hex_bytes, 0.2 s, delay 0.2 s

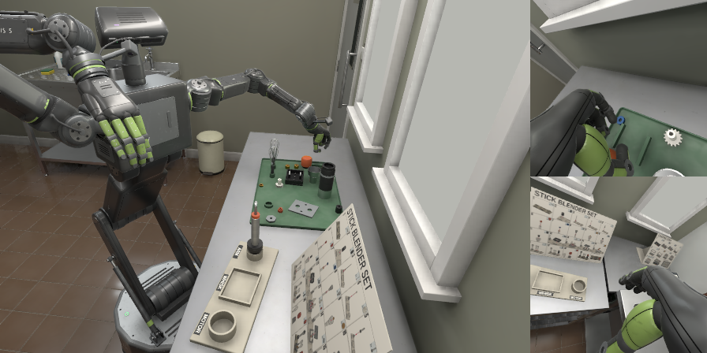R -263 278 566, 0 100 0, 78 0 -63, 96, tips 15 -12 123, 21 106 124, 4 106 125, -13 107 122, -28 104 102. L 275 602 1252, 10 99 -10, -68 0 -73, 19, tips 16 -23 107, 17 -71 107, 6 -44 74, -10 -40 66, -21 -39 60. Base. Camera 721, 2 51 86, 100 -3 0

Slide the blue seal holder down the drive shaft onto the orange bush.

800800800800800800000800800800800800800800800800800800800800800800799684962843812679CD5800800800800800800800800800800800800800800800800800800
